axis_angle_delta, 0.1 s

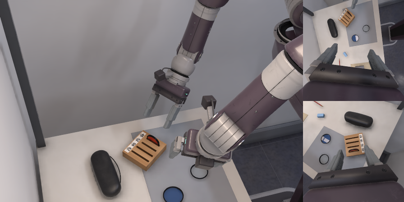R 464 -177 116, 53 40 -75, 61 -79 1, 64. L 457 100 306, 5 -41 -91, -92 34 -20, 94. Camera 725 659 1184, -18 -64 -75, -97 26 1

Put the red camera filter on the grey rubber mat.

right position: 0.5 0.8 -2.2; rotation: -0.62 0.78 0.00 1.5
left position: 0.1 0.0 0.0
